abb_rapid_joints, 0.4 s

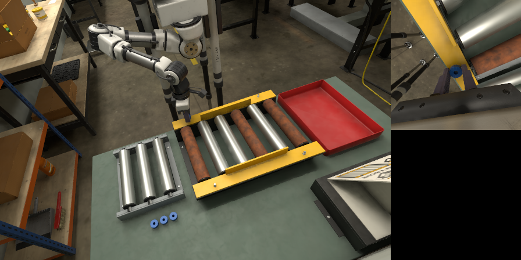R joints 98 108 -86 145 104 -77 151, 497 -113 116, 0 1 -100, 97 -26 0, 27. Torso joints 615. Base. Camera 1137 -170 768, -65 8 -76, 28 95 -15
MoveAbsJ [98.3,108.4,-86.1,144.8,104.3,-77.0,150.6], vmax, fine, tool0;
g_MoveTo 27.1;
Set_torso [614.6];
Set_base [0.0,0.0,0.0];

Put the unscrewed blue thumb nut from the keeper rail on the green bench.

MoveAbsJ [97.9,104.2,-84.7,144.8,102.9,-81.3,118.5], vmax, fine, tool0;
g_MoveTo 22.5;
